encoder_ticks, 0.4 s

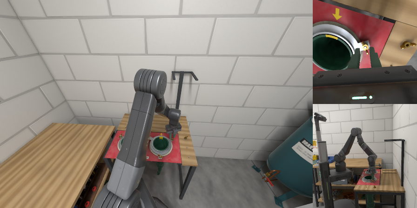R joints 58 48 88 0 44 -39, 273 -459 55, 0 0 -100, -32 -95 0, 22. Torso joints 428. Camera -96 -53 728, 68 -47 -56, -57 -82 0
2703,2594,3050,2047,2546,1607,22,428

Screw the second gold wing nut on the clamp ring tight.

2703,2612,3051,2047,2529,1796,22,428
